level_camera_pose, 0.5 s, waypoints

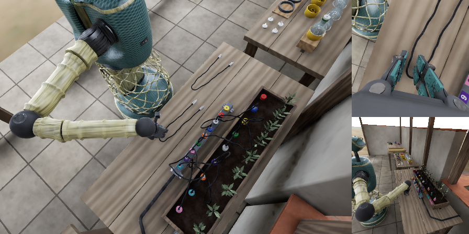R -133 1062 394, 18 95 27, 83 0 -56, 26. Camera 1100, -5 91 41, 100 5 0
R467765348518595527583500444026

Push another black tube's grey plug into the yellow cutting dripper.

R467757349518595526582500443026
